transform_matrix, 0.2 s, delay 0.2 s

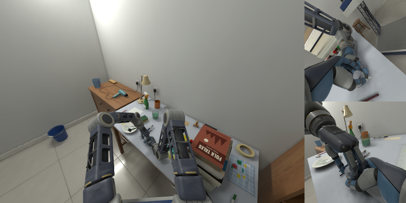R 702 26 16, 36 82 -45, 91 -40 -1, 21, tips 13 23 104, 20 56 105, 5 56 105, -9 36 47. L 702 30 37, 0 0 -100, 58 81 0, 23, tips 15 -21 104, 21 -56 105, 4 -58 105, -9 -36 47. Camera 152 -4 794, 83 -4 -56, -5 -100 0
right matrix: 0.189 0.915 0.358 0.702 0.412 -0.404 0.816 0.026 0.891 -0.007 -0.454 0.016; gripper: 0.021; thumb: 0.013 0.023 0.104; index: 0.020 0.056 0.105; middle: 0.005 0.056 0.105; ring: -0.009 0.036 0.047
left matrix: -0.812 0.584 -0.003 0.702 0.584 0.812 0.002 0.030 0.003 0.000 -1.000 0.037; gripper: 0.023; thumb: 0.015 -0.021 0.104; index: 0.021 -0.056 0.105; middle: 0.004 -0.058 0.105; ring: -0.009 -0.036 0.047

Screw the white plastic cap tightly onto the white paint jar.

right matrix: 0.189 0.915 0.357 0.702 0.412 -0.404 0.817 0.026 0.891 -0.008 -0.453 0.016; gripper: 0.006; thumb: 0.014 0.044 0.097; index: 0.018 0.045 0.102; middle: 0.005 0.045 0.101
left matrix: -0.997 0.074 0.001 0.702 0.074 0.997 0.003 0.030 -0.001 0.003 -1.000 0.044; gripper: 0.033; thumb: 0.014 -0.016 0.104; index: 0.020 -0.062 0.105; middle: 0.005 -0.062 0.105; ring: -0.009 -0.034 0.054
